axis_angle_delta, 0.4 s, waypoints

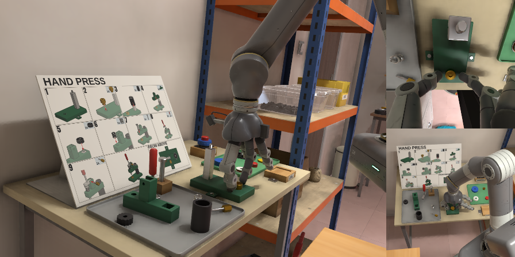R 435 -32 45, -3 -4 -100, -51 -86 5, 37, tips 0 -31 176, 30 124 157, 0 29 178, -30 123 159. Camera 508 816 343, 6 -98 -21, -99 -8 9

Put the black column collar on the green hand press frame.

position: 4.2 10.6 7.0; rotation: 0.02 -0.06 1.00 5.6; gripper: 5.1; thumb: 0.0 -0.7 0.0; index: 0.0 0.0 0.0; middle: 0.0 0.7 0.0; ring: 0.0 0.3 -0.3
